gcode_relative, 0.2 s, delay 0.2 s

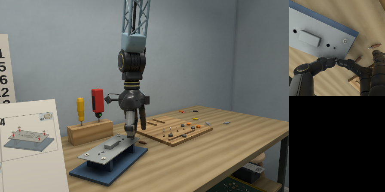R 667 -118 71, -1 5 -100, 34 -94 -5, 4, tips 0 -16 158, 30 111 168, 0 11 161, -30 110 168. Camera 296 537 349, 43 -89 -17, -90 -43 -2

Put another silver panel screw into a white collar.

G91 G1 X0.0 Y0.1 Z0.0 A0.0 B0.0 C0.0 S16.1
M100 (index) 0.0 3.8 -3.3
M100 (middle) 0.0 0.9 0.0
M100 (ring) 0.0 4.0 -3.3
